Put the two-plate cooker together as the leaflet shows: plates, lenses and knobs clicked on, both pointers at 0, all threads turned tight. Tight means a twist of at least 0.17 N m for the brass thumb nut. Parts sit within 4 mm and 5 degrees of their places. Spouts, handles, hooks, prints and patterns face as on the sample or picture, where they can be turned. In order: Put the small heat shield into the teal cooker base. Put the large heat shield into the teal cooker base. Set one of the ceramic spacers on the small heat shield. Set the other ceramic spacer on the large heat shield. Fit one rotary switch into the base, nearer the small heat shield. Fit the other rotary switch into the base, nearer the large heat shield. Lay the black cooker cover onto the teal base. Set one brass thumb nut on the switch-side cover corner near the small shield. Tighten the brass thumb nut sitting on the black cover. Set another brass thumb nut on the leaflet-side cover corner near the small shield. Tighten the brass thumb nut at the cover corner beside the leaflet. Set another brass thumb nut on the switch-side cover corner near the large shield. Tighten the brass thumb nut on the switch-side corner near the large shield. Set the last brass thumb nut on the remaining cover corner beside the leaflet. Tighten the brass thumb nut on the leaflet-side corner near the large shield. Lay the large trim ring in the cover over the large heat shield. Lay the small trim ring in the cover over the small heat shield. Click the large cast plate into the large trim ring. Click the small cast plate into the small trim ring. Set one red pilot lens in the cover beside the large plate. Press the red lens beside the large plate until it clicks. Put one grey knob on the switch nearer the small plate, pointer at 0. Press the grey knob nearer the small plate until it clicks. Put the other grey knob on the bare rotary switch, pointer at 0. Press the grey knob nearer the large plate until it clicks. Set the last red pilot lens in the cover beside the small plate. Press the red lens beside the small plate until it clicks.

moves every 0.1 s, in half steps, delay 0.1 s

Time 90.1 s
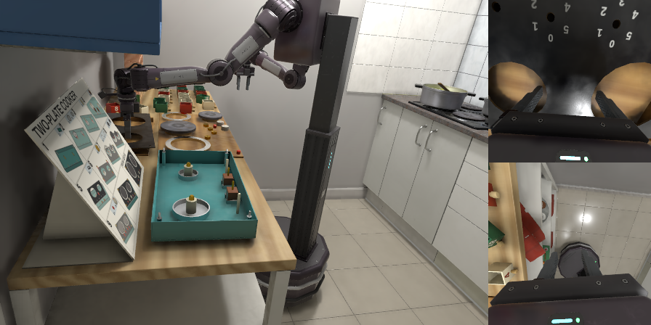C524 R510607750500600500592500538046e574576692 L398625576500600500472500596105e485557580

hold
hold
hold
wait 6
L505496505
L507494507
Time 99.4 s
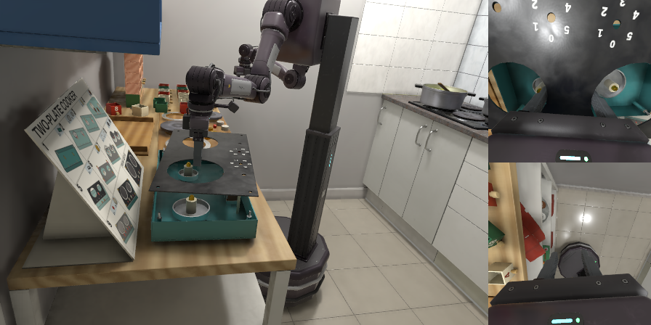C524 R510607750500600500592500538046e574576693 L478602473500600500509500400081e518564552

L494522491500490500500
L500536498
L502538502500500498500
L502532502
L502516502
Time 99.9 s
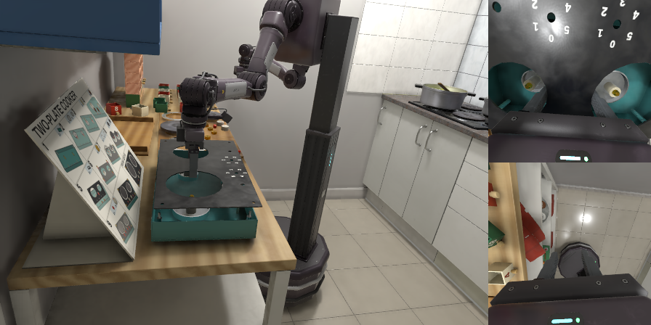C524 R510607750500600500592500538046e574576693 L475610470500600500518500402081e515562551

hold
hold
hold
L504494501500498500500
L502496502
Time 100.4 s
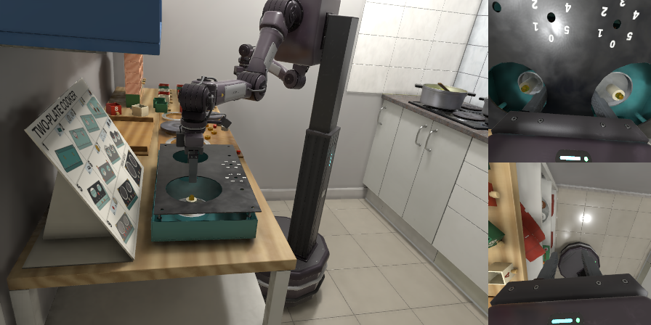C524 R510607750500600500592500538046e574576693 L475612470500600500519500402081e514562551

L498500500
L494502499
hold
hold
L504496501502500498500
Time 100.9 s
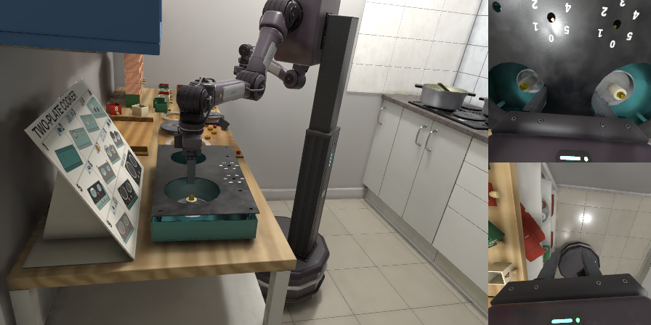C524 R510607750500600500592500538046e574576693 L474613470500600500519500402081e513561551

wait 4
L502494502
hold
hold
hold
L502498502500502500500
L502502502
L502504502498502500500
